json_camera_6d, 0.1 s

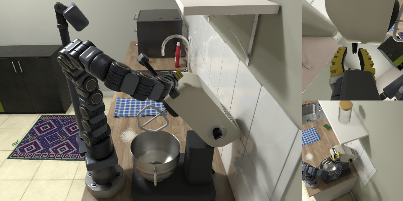R 66 -65 710, 27 -22 94, -76 55 35, 30. Camera 819, -2 -85 -52
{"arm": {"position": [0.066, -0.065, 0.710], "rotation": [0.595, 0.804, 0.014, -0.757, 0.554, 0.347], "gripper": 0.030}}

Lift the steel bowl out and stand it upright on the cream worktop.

{"arm": {"position": [0.052, -0.069, 0.694], "rotation": [0.630, 0.775, -0.054, -0.733, 0.616, 0.287], "gripper": 0.032}}
